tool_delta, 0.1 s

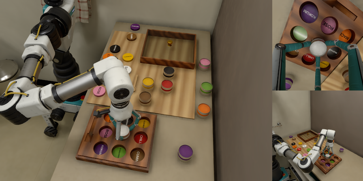R -56 806 449, -1 100 2, 18 -2 98, 46, tips 0 -28 198, 27 16 199, -25 16 198. Base. Camera 870, 0 78 63, 100 1 0

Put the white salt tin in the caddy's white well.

R500500509500500500485t500527491i461475483m537478484 B500500500
